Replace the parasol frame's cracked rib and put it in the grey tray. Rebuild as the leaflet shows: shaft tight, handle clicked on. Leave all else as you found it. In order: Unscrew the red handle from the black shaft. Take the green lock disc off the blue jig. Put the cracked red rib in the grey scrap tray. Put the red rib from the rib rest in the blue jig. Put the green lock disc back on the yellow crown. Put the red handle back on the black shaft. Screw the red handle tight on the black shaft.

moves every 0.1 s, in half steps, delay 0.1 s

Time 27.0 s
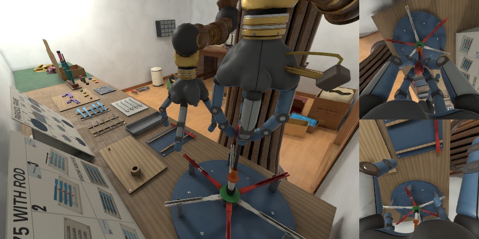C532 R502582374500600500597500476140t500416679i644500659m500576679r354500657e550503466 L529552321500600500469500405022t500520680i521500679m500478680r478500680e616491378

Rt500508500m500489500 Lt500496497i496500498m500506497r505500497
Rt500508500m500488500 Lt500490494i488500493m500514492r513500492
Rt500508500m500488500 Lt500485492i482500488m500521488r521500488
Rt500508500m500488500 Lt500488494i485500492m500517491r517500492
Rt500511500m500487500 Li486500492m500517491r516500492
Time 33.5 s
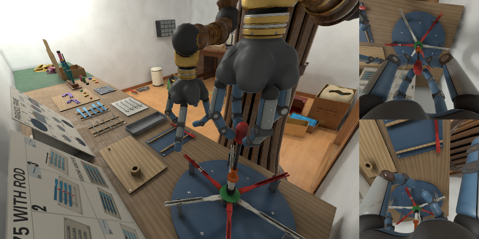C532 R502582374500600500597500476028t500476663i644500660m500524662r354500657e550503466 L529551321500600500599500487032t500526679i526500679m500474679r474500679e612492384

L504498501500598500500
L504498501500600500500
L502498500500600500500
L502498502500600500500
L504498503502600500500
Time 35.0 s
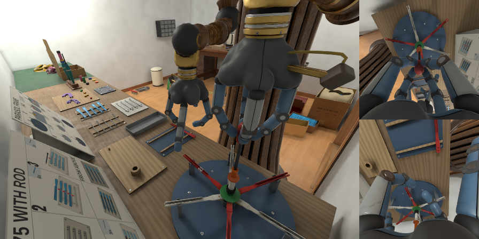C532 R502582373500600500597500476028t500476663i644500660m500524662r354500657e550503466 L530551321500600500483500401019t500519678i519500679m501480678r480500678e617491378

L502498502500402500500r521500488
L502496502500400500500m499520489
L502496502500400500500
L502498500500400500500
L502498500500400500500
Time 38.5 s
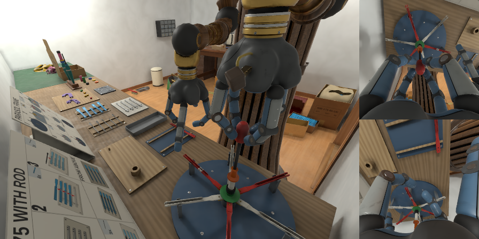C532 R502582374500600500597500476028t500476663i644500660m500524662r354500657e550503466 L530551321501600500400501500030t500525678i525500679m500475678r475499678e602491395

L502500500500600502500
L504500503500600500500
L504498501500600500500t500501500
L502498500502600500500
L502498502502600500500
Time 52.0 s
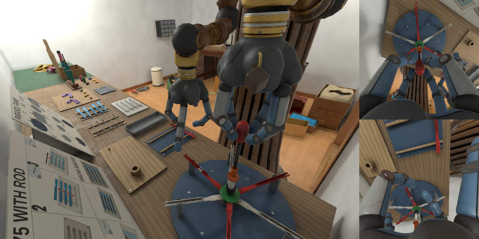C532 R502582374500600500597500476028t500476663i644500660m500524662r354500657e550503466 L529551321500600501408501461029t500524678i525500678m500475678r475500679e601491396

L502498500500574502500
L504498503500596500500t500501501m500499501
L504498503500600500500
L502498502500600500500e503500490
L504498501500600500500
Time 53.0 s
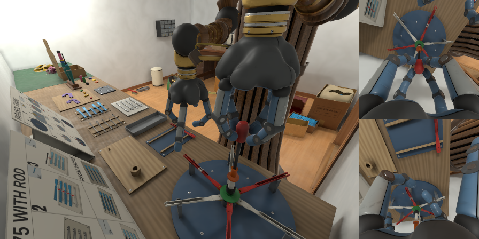C532 R502582374500600500597500476028t500476663i644500660m500524662r354500657e550503466 L529551321500600500482500598032t500526679i525500678m500474679r475500678e607492390

L502498500502600500500
L502498500500598500500
L504498501500598500500
L504498503500600500500
L502498502500600500500
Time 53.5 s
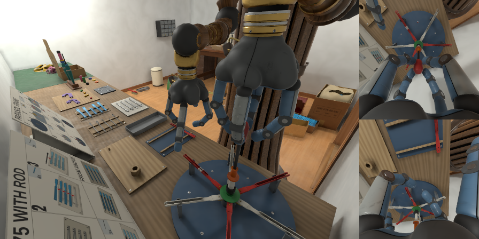C532 R502582374500600500597500476028t500476663i644500660m500524662r354500657e550503466 L530551321500600500569500572032t500526679i526500679m500474679r475500678e610492387

L502498500500600500500
L502498500500600500500
L502498500500600500500
L502498500500598500500
L504498503500598500500
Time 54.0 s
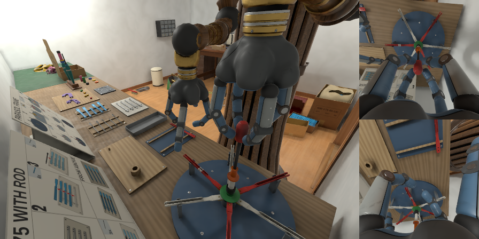C532 R502582374500600500597500476028t500476663i644500660m500524662r354500657e550503466 L529551321500600500599500485032t500526679i526500679m500474679r475500678e612492384

L504498503500600500500
L502498502502600500500
L502498500502600500500
L504498501500600500500e503496490
L504498503500598500500
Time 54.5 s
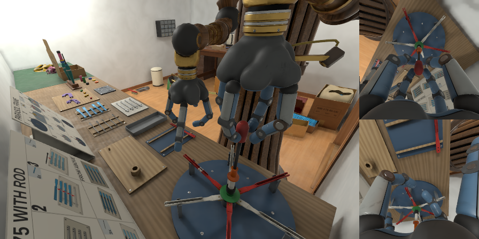C532 R502582373500600500597500476028t500476663i644500660m500524662r354500657e550503466 L530551321500600500545500411032t500526679i526500679m500474679r475500678e615492380

L502498502500598500500t500494500i496500501m500506500r504500501
L502498500500600502500
L502500502500588502500t500494500i495500500m500506500r505500500
L504500503500548500500t500494499i493500499r507500499
L504498501500514500500t500500499i494500499m500501499r507500499
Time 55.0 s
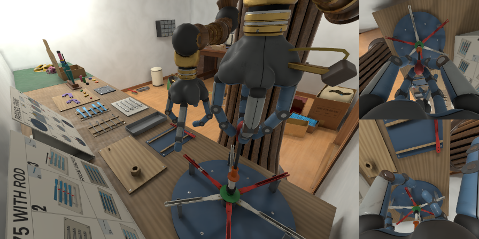C532 R502582374500600500597500476028t500476663i644500660m500524662r354500657e550503466 L530551321500600500469500405022t500520680i521500680m500478680r479500680e617491378

Lt500497498i497500498m500505497r504500498
Lt500491495i489500493m500514492r511500493
L502500502500496500500t500485492i481500488m500522488r519499488
L502498502500466500500t500484491i477500486m500525486r523499486
L502498502500426500500i478500487
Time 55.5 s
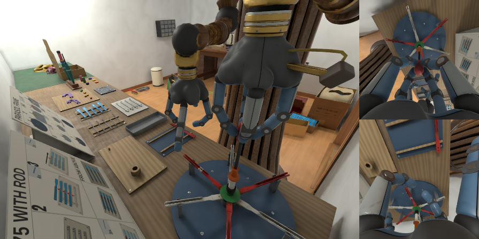C532 R502582373500600500597500476028t500476663i644500660m500524662r354500657e550503466 L530551321500600500479500402019t500518678i519500678m500480679r481500679e616491378

L502498502500404500500t500485492r522500487
L504496501500400500500m500523487
L502498500500400500500
L502498502498400500500
L502498502498400500500
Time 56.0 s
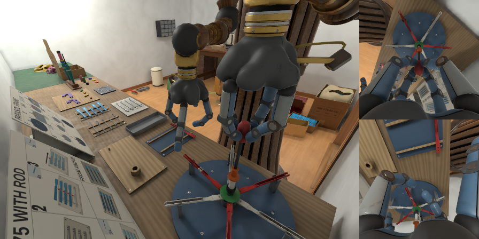C532 R502582374500600500597500476028t500476663i644500660m500524662r354500657e550503466 L530551321500600500566500425019t500518679i519500678m500480679r481500679e614492381

L502498500500400500500
L502498500500400500500
L502498502500402500500
L502498500500402500500
L502498500500400500500
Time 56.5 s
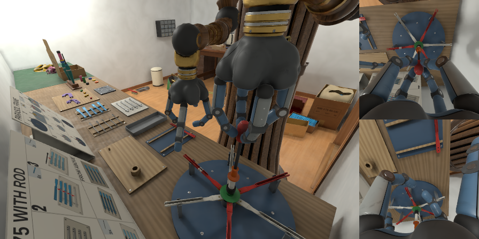C532 R502582374500600500597500476028t500476663i644500660m500524662r354500657e550503466 L530551321500600500600500510019t500518679i519500678m500480679r481500679e612492384

L502498502500400500500
L504498503498400500500
L504498501498400500500
L502498500500400500500
L502498500500400500500e482496511
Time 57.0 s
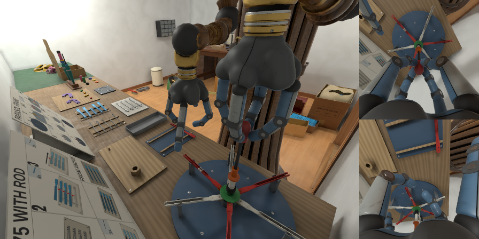C532 R502582374500600500597500476028t500476663i644500660m500524662r354500657e550503466 L530551321500600500550500587019t500518679i519500678m500480679r481500679e609492387

L502498502500400500500
L502498502500400500500
L504498501498400500500
L502498502498402500500
L502498502500402500500
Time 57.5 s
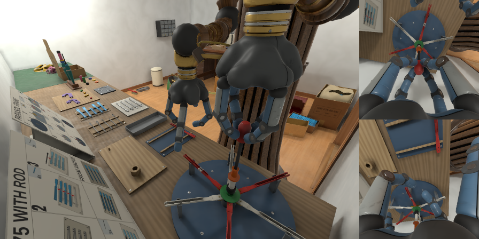C532 R502582374500600500597500476028t500476663i644500660m500524662r354500657e550503466 L530551321500600500458500591019t500518679i519500678m500480679r481500679e606492391

L504498501500400500500
L504498501500400500500
L502496502500400500500
L502496502500400500500
L504494503500400498500
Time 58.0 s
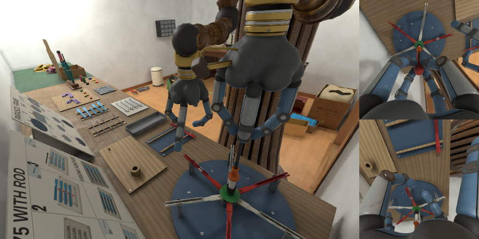C532 R502582374500600500597500476028t500476663i644500660m500524662r354500657e550503466 L529550321499600501402499519019t500518678i519500678m500480679r481500679e603491394

L504490503500400498500
L502486502498414500500
L502484500498452500500
L502486502
L502490500
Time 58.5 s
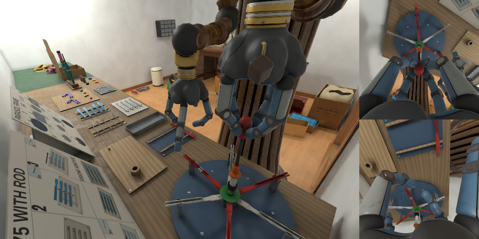C532 R502582374500600500597500476028t500476663i644500660m500524662r354500657e550503466 L530547321500600500408500460019t500518679i519500678m500480679r481500679e601491396

hold
hold
hold
L512494512500502500500
L526492526500504500500
L550490544500510500500
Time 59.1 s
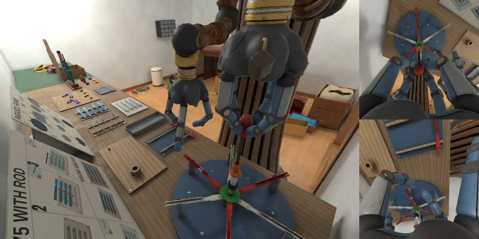C532 R502582373500600500597500476028t500476663i644500660m500524662r354500657e550503466 L531546322500600500408500461019t500518679i519500678m500480679r481500679e604492398

L572488557500516500500
L592492562500520500500m501523487r522499487
R504498499 L602498562502522498500
R510500485500504500500 L604502560502524498500
R517504468500510500500 L602504560502524498500
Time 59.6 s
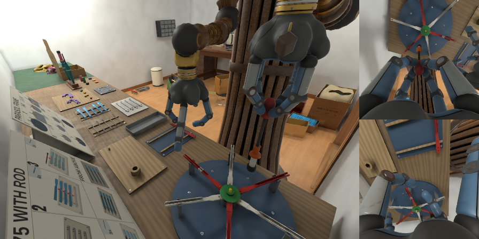C532 R502582373500600500597500476028t500476663i644500660m500524662r354500657e549503465 L552544338500600499403499477019t500518678i519500678m500480679r481500679e630501408

R531510440500518500500 L603514556502524498500
R545514414500526500500 L604526550502522498500
R554516399500530500500 L597538541502520498500
R557518393500532500500 L584544533502516498500e598496519
R557518391498532500500 L561536523502512498500
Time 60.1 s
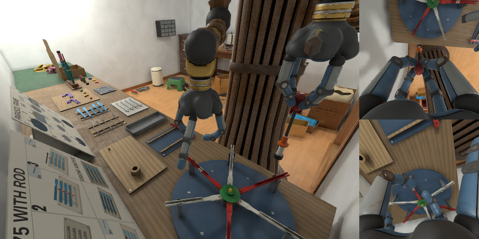C532 R513586352499600501589501455028t500476663i644500660m500524662r354500657e530502451 L579551351500600499400500498019t500518678i519500678m500480679r481500679e661503416

R557516391496532497500 L538522514502508500500
R556516395496532497500 L517508507
R553518403498530498500 L505502505
R539528429499520496500
R522538461497512495500
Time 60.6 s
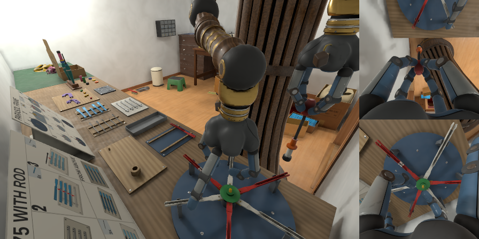C532 R527592324498600502573502431028t500476662i644500660m500524662r354500657e518492421 L586555353500600500400500503019t500518678i519500678m500480679r481500679e667502417

R510538485
R504528499
R501516504
R499508504
hold
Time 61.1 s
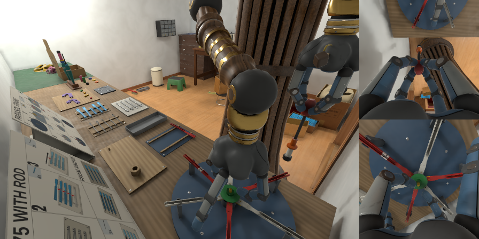C532 R530600321500600500570500429028t500476662i644500660m500524662r354500657e519491417 L586555354500600500400500503019t500518678i519500678m500480679r481500679e667502417

hold
hold
hold
R499512504
R497524504
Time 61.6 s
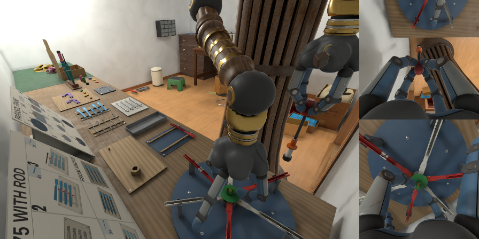C532 R530602321500600500570500429028t500476662i644500660m500524662r354500657e519490417 L586555353500600500400500503019t500518678i519500678m500480679r481500679e667502417

R497528504
R500524502498500502500
R500514502
Lr523499486
Rt500504501i502500498m500496501
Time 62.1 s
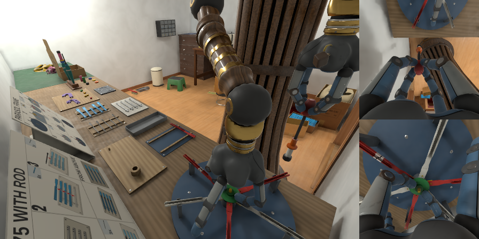C532 R529607321499600499570500429027t500477662i644500660m500523662r354500657e520489414 L586555353500600500400500503019t500518678i519500678m500480679r481500679e667502417

hold
Rt500504501m500496501
Rt500499501m500496501
Rt500499500m499500500
Rt500502499i502500498m500498498r503500503
Rt500503498i497500502m500497497r508500506
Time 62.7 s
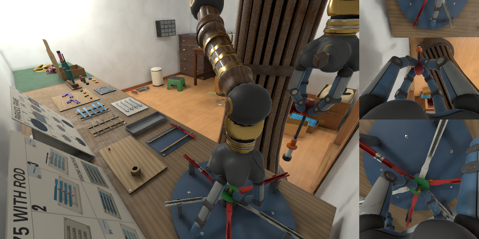C532 R529607321499600499570500429019t500480662i642500661m500518662r354500658e520489414 L586555353500600500400500503019t500518678i519500678m500480679r481500679e667502417

Rt500503499i495500504m500497498
Ri495500504r508500506
Ri497500502r508500506
Rr508500505
Rr508500505
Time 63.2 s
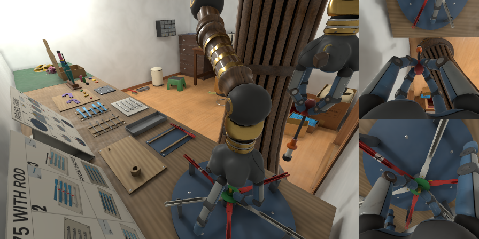C532 R529607321499600499570500429018t500481661i632500669m500518661r366500667e520489414 L586555353500600500400500503019t500518678i519500678m500480679r481500679e667502417

Ri502500499r508500505
R501496504
R500486502r506500504
R500470502
R500454502t500501499i502500499m500498499r501500500
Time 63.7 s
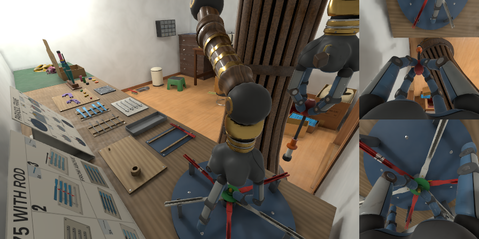C532 R529605321499600499570500429018t500481662i632500669m500519662r377500674e519490416 L586555353500600500400500503019t500518678i519500678m500480679r481500679e667502417

R485446508500508500500i503500498m500499500r496500498
R461442518502520500500i503500498m500498499r494500497
R431452530502534498500t500502499r496500498
R403476542500548498500i501500499m500497498r500500499 L500498502
R386496547500556500500i499500500m500496498r502500501
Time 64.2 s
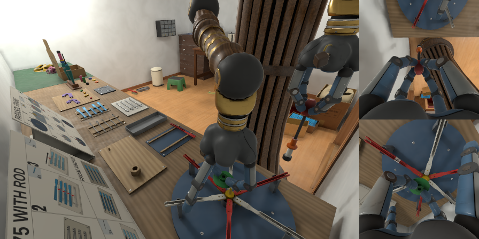C532 R518592325500600499555499417018t500481662i635500667m500519662r373500672e517495428 L586555353500600500400500503019t500518678i519500678m500480679r481500679e667502417

R381500549502560500500t500502499i499500501r504500502
R381500549502560500500r504500502
R384498547500558502500t500503498i502500498
R385498549502558502500r502500501e475498516
R385498549502558500500
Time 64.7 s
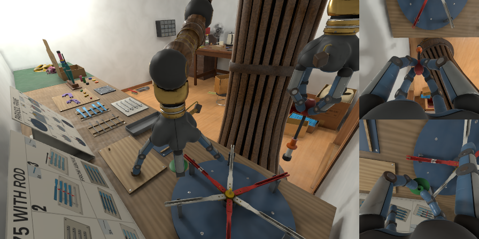C532 R486592337501600499503499400018t500481662i629500671m500518662r378500674e513497436 L586555353500600500400500503019t500518678i519500678m500480679r481500679e667502417

R386510547502556500500
R392528544500554502500
R407548539500548502500
R424566533502538502500
R448564523502526502500
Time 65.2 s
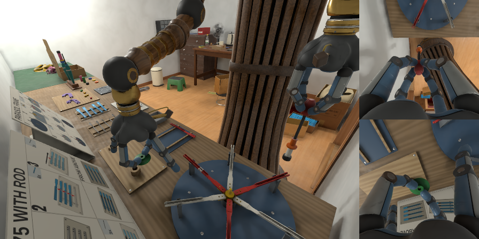C532 R457600349501600500455500411018t500481662i626500673m500518662r378500674e504493433 L586555354500600500400500503019t500518678i519500678m500480679r481500679e667502417

R474550512500514502500
R491534505
R501522504
R504512503
R504506501t500502499
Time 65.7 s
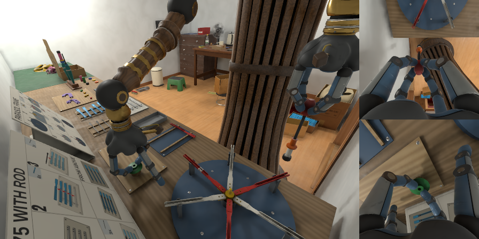C532 R452612351501600500447501415018t500481662i626500673m500518662r378500674e500490428 L586555353500600500400500503019t500518678i519500678m500480679r481500679e667502417

Ri508500495m500498499r497500499
Rm500497499
R502504502
Ri503500498m500496498r501500500
Rr502500501
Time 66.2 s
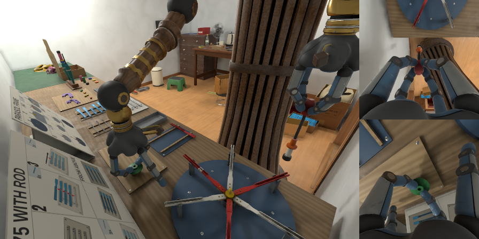C532 R451612351500600500447500415017t500481661i632500669m500518661r375500673e500490428 L586555354500600500400500503019t500518678i519500678m500480679r481500679e667502417

R502498502r503500501
hold
hold
Ri499500500
R502498502
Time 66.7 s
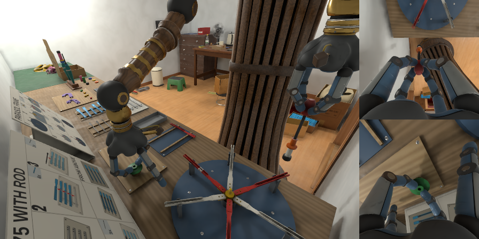C532 R451612351500600500447500415017t500481662i632500669m500518662r379500674e500490428 L586555353500600500400500503019t500518678i519500678m500480679r481500679e667502417

hold
Ri495500503
Ri493500504
Ri496500502m500498499
Rt500501500i502500498m500499500
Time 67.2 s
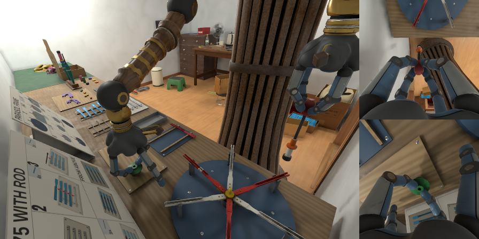C532 R451612351500600500447500415018t500481662i625500672m501518662r379500674e500490428 L586555353500600500400500503019t500518678i519500678m500480679r481500679e667502417

Rt500499500i506500497m500501500
Rt500498500m500501500
Rt500498500i502500499m500502500
Rt500497500m500503500
hold
Rt500497500m500503500
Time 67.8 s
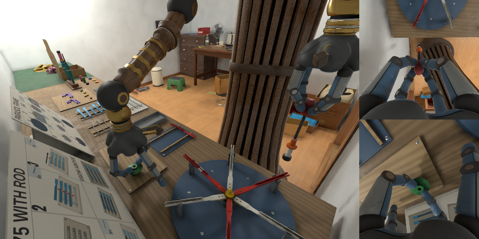C532 R451612351500600500447500415024t500478662i631500669m501521662r379500674e500490428 L586555353500600500400500503019t500518678i519500678m500480679r481500679e667502417

R502494502
R504484503
R508468503500502500500i506500496r491500495
R515444510500510500500t500500501i510500493m500501501r483500490
R521426521500518500500i511500491r481500488
